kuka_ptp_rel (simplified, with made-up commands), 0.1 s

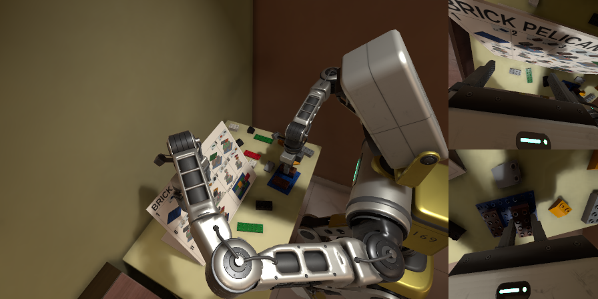R joints 90 46 -104 130 -99 79 91, 319 -143 44, 1 0 -100, -10 -99 0, 30. L joints 111 39 -97 81 -75 99 -138, 503 220 240, 0 0 -100, 0 -100 0, 110. Torso joints 300. Base. Camera 194 496 851, 38 -56 -73, -87 -49 -8

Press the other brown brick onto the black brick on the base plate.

R: PTP_REL {A1 0.01, A2 -0.15, A3 0.01, A4 -0.17, A5 0.30, A6 0.18, A7 -0.08}
R: GRIP(45.2)
